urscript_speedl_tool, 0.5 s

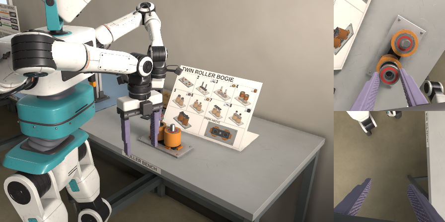R -75 516 909, 0 100 0, 83 0 56, 83. L -31 584 1306, 0 100 0, -6 0 -100, 46. Base. Camera 1519, 0 40 92, 100 -1 0

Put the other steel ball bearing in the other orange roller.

speedl(in_tool([0.000, 0.000, 0.000, 0.00, 0.00, 0.00]), a=5) # right
rq_move(90) # right
speedl(in_tool([0.000, 0.000, 0.062, 0.00, 0.00, 0.00]), a=5) # left
rq_move(182) # left
set_base([0.000, 0.000, 0.000])
